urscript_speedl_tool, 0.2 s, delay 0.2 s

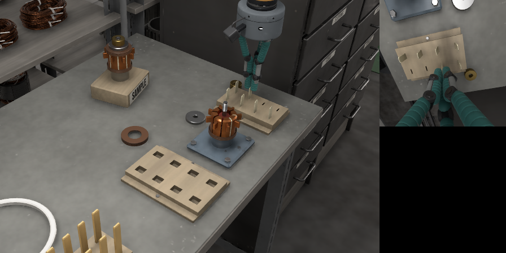R 174 629 959, 2 100 -1, -100 2 9, 3. Camera 689, 3 62 78, 100 -4 0

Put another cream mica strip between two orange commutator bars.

speedl(in_tool([0.001, -0.001, -0.030, 0.00, 0.00, 0.00]), a=5)
rq_move(255)
